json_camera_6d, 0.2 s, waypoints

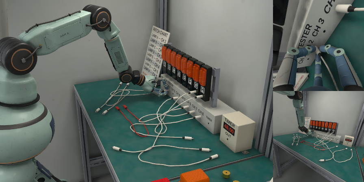R 154 -2 1625, 83 34 44, -46 86 21, 16, tips 0 -17 143, 13 6 146, -15 8 146. Base. Camera 681, -2 -92 -40
{"arm": {"position": [0.154, -0.002, 1.625], "rotation": [0.305, 0.377, -0.874, -0.465, 0.860, 0.209], "gripper": 0.016, "thumb": [0.000, -0.017, 0.143], "index": [0.013, 0.006, 0.146], "middle": [-0.015, 0.008, 0.146]}, "base": [0.000, 0.000, 0.000]}

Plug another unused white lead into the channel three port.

{"arm": {"position": [0.136, -0.005, 1.617], "rotation": [0.313, 0.368, -0.876, -0.489, 0.853, 0.183], "gripper": 0.017, "thumb": [0.000, -0.017, 0.143], "index": [0.012, 0.006, 0.146], "middle": [-0.015, 0.008, 0.146]}, "base": [0.000, 0.000, 0.000]}
